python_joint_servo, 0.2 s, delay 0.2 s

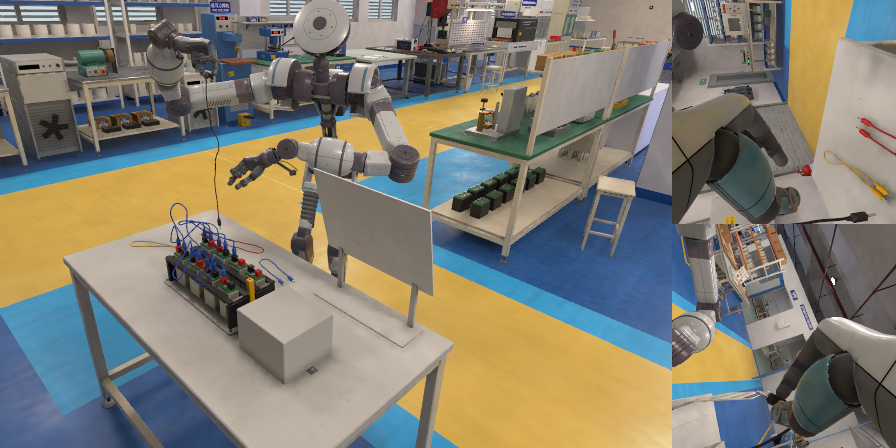R joints 84 64 -23 107 131 -70 -69, 610 -259 661, 52 53 -67, -31 85 43, 0, tips 21 43 153, 24 70 155, 8 56 79. L joints 83 32 -80 118 51 -33 -51, 612 -186 248, 72 -44 -54, 52 86 -1, 17, tips 21 -32 153, 23 -84 155, 8 -54 93. Torso joints 494. Base. Camera 2154 636 920, -87 -23 -44, -27 96 3
right.servo_j([1.458, 1.114, -0.393, 1.873, 2.288, -1.216, -1.199])
right.gripper.move(0.000)
right.move_thumb(0.021, 0.043, 0.153)
right.move_index(0.024, 0.070, 0.155)
right.move_middle(0.008, 0.056, 0.079)
left.servo_j([1.455, 0.563, -1.389, 2.064, 0.895, -0.573, -0.892])
left.gripper.move(0.017)
left.move_thumb(0.021, -0.032, 0.153)
left.move_index(0.023, -0.084, 0.155)
left.move_middle(0.008, -0.054, 0.093)
torso.move(0.494)
base.move(0.000, 0.000, 0.000)

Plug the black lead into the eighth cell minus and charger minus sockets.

right.servo_j([1.502, 1.051, -0.408, 1.847, 2.248, -1.199, -1.204])
right.move_thumb(0.024, 0.056, 0.149)
right.move_index(0.026, 0.058, 0.151)
left.servo_j([1.459, 0.551, -1.395, 2.041, 0.905, -0.563, -0.903])
left.move_index(0.022, -0.084, 0.155)
